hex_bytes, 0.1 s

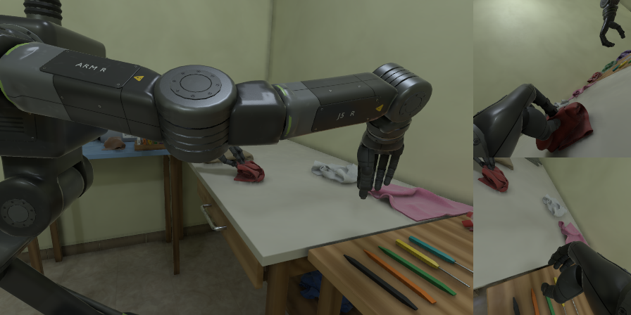R 272 198 521, 0 100 0, 42 0 91, 37, tips 15 21 124, 21 73 125, 4 73 125, -12 73 122, -28 75 109. L 24 282 966, 79 59 -17, -58 81 12, 1, tips 15 -34 124, 21 -50 126, 9 -50 127, -13 -48 122, -28 -49 109. Base. Camera 1139, 1 26 96, 100 -4 0

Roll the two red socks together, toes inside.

8008008008008008009D080080080080080080080080080080080080080080080080682A7F17B57FC7FDFFF800800800800800800800800800800800800800800800800800800
